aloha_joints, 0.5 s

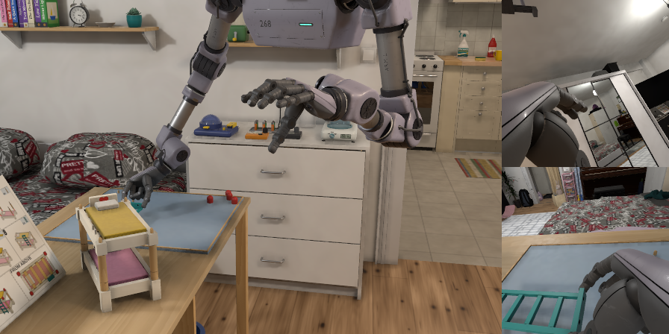R joints -39 39 57 -144 -19 -95, 153 -545 56, 58 29 -76, 31 -94 -12, 33, tips 14 14 124, 23 78 125, 5 45 62, -12 43 55, -28 40 51. L joints -17 7 136 23 -26 -4, 476 232 478, 80 -27 -54, -56 -1 -83, 96, tips 15 12 123, 26 -105 124, 5 -106 125, -16 -106 122, -40 -102 103. Torso joints 659. Base. Camera 1226 815 679, -74 -61 -28, -63 78 0
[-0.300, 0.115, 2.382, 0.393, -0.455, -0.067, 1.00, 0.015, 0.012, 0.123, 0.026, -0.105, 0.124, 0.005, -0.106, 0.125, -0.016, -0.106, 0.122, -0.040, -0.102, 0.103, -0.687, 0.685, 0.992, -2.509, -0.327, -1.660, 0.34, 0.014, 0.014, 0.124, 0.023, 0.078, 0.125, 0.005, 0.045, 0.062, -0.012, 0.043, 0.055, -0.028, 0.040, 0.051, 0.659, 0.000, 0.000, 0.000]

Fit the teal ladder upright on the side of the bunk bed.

[-0.300, 0.115, 2.382, 0.391, -0.456, -0.066, 1.00, 0.015, 0.012, 0.123, 0.026, -0.105, 0.124, 0.005, -0.106, 0.125, -0.016, -0.106, 0.122, -0.040, -0.102, 0.103, -0.761, 0.716, 1.161, -2.131, -0.310, -1.630, 0.18, 0.018, 0.036, 0.120, 0.021, 0.055, 0.120, 0.005, 0.045, 0.062, -0.012, 0.043, 0.055, -0.028, 0.040, 0.050, 0.659, 0.000, 0.000, 0.000]
